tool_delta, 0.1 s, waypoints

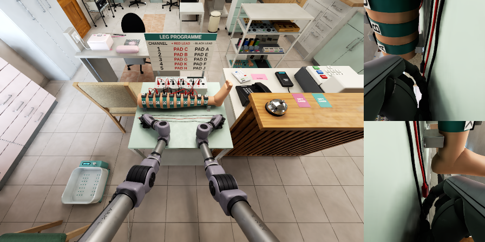R 286 754 413, 80 60 1, 14 -21 97, 0, tips 15 36 107, 22 57 109, 5 43 68, -11 40 60, -27 38 55. L -280 754 415, -80 60 -7, 24 21 -95, 0, tips 15 -36 107, 22 -58 109, 5 -44 69, -11 -40 61, -27 -38 56. Base. Head 0 60. Camera 1579, 0 87 50, 100 0 0

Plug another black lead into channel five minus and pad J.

R495503494500500500500t501508496i499492496m500500496r500501497l500501497 L496498494499500500500t502495498i499509496m500500496r500500497l500499497 B500500500 E501500
